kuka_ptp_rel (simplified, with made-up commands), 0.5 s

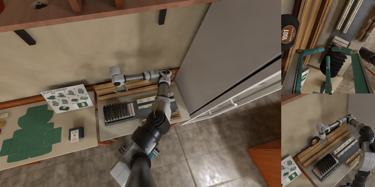R joints 56 63 -60 123 78 -100 -84, 470 -306 304, -4 -2 -100, -76 65 2, 32, tips 0 -22 199, 19 11 200, -19 11 199. Torso joints 530. Base. Head -49 64. Camera 15 -57 1270, 29 -32 -90, -75 -66 0

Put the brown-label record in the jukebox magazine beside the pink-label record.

PTP_REL {A1 3.04, A2 -3.29, A3 1.90, A4 -10.19, A5 -0.72, A6 -1.94, A7 12.49}
GRIP(31.7)
